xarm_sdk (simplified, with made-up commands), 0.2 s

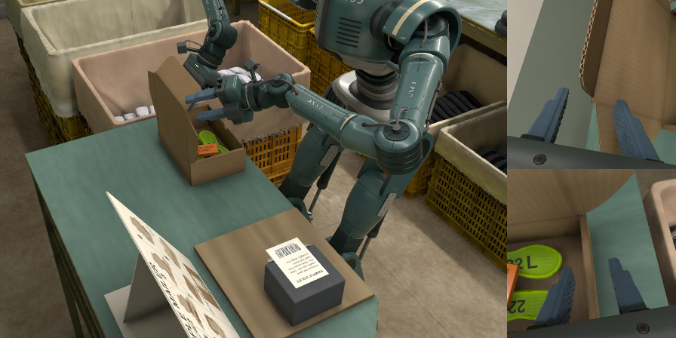R 431 -224 97, 56 -3 -83, 4 -100 6, 38. L 499 4 227, 72 -61 -34, -42 1 -91, 50. Base. Camera 972 1055 966, -40 -67 -62, -87 50 2
right.set_servo_cartesian([431.1, -223.7, 96.7, 176.0, -33.9, 4.3])
right.set_gripper_position(291)
left.set_servo_cartesian([499.0, 4.5, 226.7, -110.5, -14.5, -124.7])
left.set_gripper_position(383)
base.move(0.0, 0.0, 0.0)

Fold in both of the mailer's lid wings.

right.set_servo_cartesian([433.6, -232.9, 120.0, 175.3, -32.2, 13.4])
right.set_gripper_position(296)
left.set_servo_cartesian([500.1, 24.0, 230.5, -119.3, -19.0, -122.5])
base.move(0.2, 0.0, 0.0)
